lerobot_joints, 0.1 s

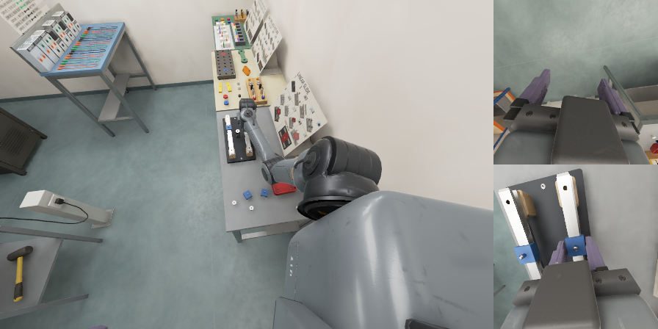R joints 13 20 52 75 19 -81 -6, 337 -748 925, 11 -27 -96, -93 -36 0, 38. L joints 29 -2 14 76 -32 -106 20, 579 275 968, 0 0 -100, 0 -100 0, 94. Torso joints 557. Base. Head -77 60. Camera 175 -65 1673, 11 -49 -87, -98 -22 0
{"right_j1.pos": 13.3, "right_j2.pos": 19.6, "right_j3.pos": 52.5, "right_j4.pos": 75.1, "right_j5.pos": 19.4, "right_j6.pos": -81.3, "right_j7.pos": -5.7, "right_grip.pos": 41, "left_j1.pos": 29.3, "left_j2.pos": -2.0, "left_j3.pos": 13.5, "left_j4.pos": 75.5, "left_j5.pos": -31.6, "left_j6.pos": -106.0, "left_j7.pos": 19.7, "left_grip.pos": 100, "t1.pos": 556.7, "forward.pos": 0.0, "left.pos": 0.0, "turn_left.pos": 0.0, "pan.pos": -77.4, "tilt.pos": 60.2}

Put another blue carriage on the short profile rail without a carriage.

{"right_j1.pos": 13.3, "right_j2.pos": 19.6, "right_j3.pos": 52.4, "right_j4.pos": 75.2, "right_j5.pos": 19.5, "right_j6.pos": -81.5, "right_j7.pos": -5.7, "right_grip.pos": 50, "left_j1.pos": 29.3, "left_j2.pos": -2.0, "left_j3.pos": 13.5, "left_j4.pos": 75.5, "left_j5.pos": -31.6, "left_j6.pos": -106.0, "left_j7.pos": 19.7, "left_grip.pos": 100, "t1.pos": 556.7, "forward.pos": 0.1, "left.pos": 0.1, "turn_left.pos": 0.0, "pan.pos": -77.3, "tilt.pos": 60.2}
